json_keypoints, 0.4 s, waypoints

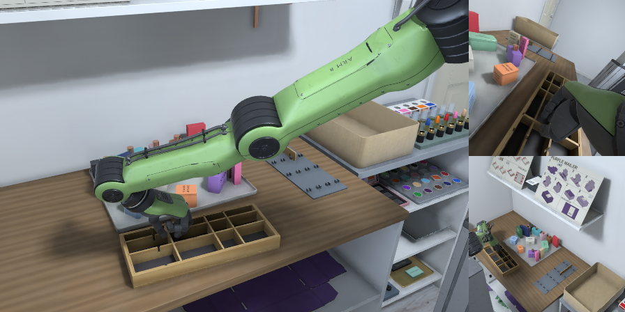R 415 -495 53, -4 -15 -99, -100 9 3, 12, tips 14 34 124, 21 61 126, 4 61 125, -10 40 66. Base. Camera 671 231 662, -44 -76 -48, -87 49 2
{"arm": {"points": [419.5, -476.6, 171.9, 430.3, -496.0, 52.9, 398.9, -493.2, 53.8], "thumb": [13.8, 34.5, 124.0], "index": [20.6, 60.6, 125.6], "middle": [3.6, 61.5, 125.5], "ring": [-10.2, 40.1, 66.4]}, "base": [0.0, 0.0, 0.000]}

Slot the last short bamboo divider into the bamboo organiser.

{"arm": {"points": [419.0, -476.4, 188.1, 429.8, -495.8, 69.1, 398.1, -493.1, 70.0], "thumb": [13.7, 33.7, 124.6], "middle": [3.6, 62.2, 125.0], "ring": [-9.4, 40.1, 66.0]}}
